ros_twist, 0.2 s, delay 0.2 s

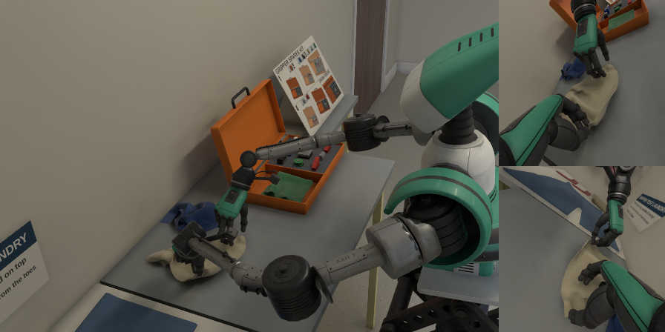R 600 -10 836, 0 1 -100, 18 98 1, 55, tips 15 12 125, 24 82 125, 6 81 125, -10 40 66, -21 39 59. L 617 177 848, 0 -2 -100, -61 79 -1, 0, tips 16 -41 122, 23 -55 124, 6 -55 124, -10 -43 56, -22 -42 51. Base. Camera -39 1122 1838, 39 -76 -51, -90 -42 -6

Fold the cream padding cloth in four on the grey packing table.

right_twist: {linear: {x: 0.001, y: -0.001, z: -0.022}, angular: {x: 0.00, y: 0.00, z: 0.00}}
right_gripper: {position: 0.055}
right_thumb: {thumb_x: 0.000, thumb_y: 0.000, thumb_z: 0.000}
right_index: {index_x: 0.000, index_y: 0.000, index_z: 0.000}
right_middle: {middle_x: 0.000, middle_y: 0.000, middle_z: 0.000}
right_ring: {ring_x: 0.000, ring_y: 0.000, ring_z: 0.000}
right_little: {little_x: 0.000, little_y: 0.000, little_z: 0.000}
left_twist: {linear: {x: 0.000, y: 0.000, z: 0.000}, angular: {x: 0.00, y: 0.00, z: 0.00}}
left_gripper: {position: 0.000}
left_thumb: {thumb_x: 0.000, thumb_y: 0.000, thumb_z: 0.000}
left_index: {index_x: 0.000, index_y: 0.000, index_z: 0.000}
left_middle: {middle_x: 0.000, middle_y: 0.000, middle_z: 0.000}
left_ring: {ring_x: 0.000, ring_y: 0.000, ring_z: 0.000}
left_little: {little_x: 0.000, little_y: 0.000, little_z: 0.000}
cmd_vel: {linear: {x: 0.000, y: 0.000}, angular: {z: 0.00}}
